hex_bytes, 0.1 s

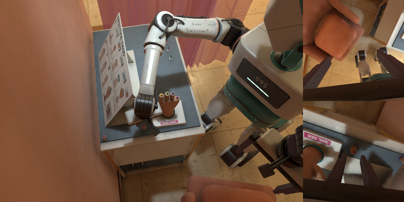R -47 897 361, -6 98 17, -94 0 -34, 38. L 299 665 123, 0 100 0, -60 0 80, 128. Base. Camera 1742, -1 89 46, 100 1 0

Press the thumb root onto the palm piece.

800800800800800800B4D800800800800800800000800800800
